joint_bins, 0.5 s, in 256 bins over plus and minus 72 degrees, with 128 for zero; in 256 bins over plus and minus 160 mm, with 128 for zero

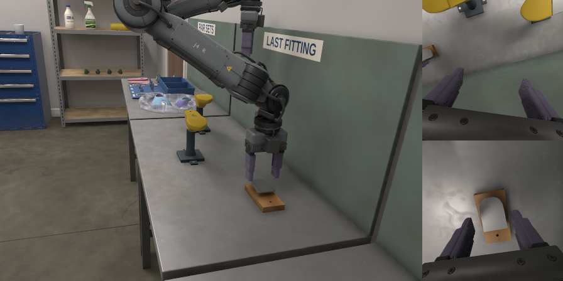R joints 14 7 -19 53 -23 -61 102, 442 -186 855, 1 1 -100, 90 44 1, 64. L joints -7 1 -19 119 -4 -113 23, 354 122 1133, 0 0 -100, 0 100 0, 94. Torso joints 728. Base. Camera 426 -983 1243, -15 92 -36, 98 17 5

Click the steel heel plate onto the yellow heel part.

134 126 125 113 133 136 124 173 128 128 128 128 128 128 128 255 128 128 128 128
